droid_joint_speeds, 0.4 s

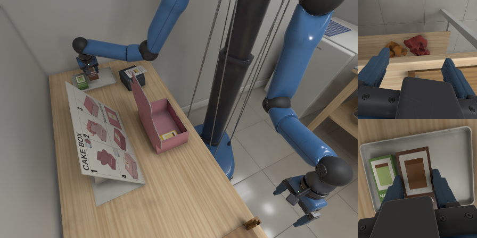R joints 60 20 78 -20 -87 60, 276 -707 69, -20 -34 -92, -86 51 0, 50. L joints 32 8 102 5 -102 104, 453 428 93, 17 0 -99, 69 71 12, 94. Torso joints 778. Base. Camera 794 173 745, -56 -30 -77, -51 86 4

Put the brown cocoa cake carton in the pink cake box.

[-0.32, -0.43, 0.96, -0.16, -0.35, -0.38, 0.53, -0.01, 0.00, 0.00, 0.00, 0.00, 0.00, 0.00, 0.000, 0.000, 0.000, 0.000]
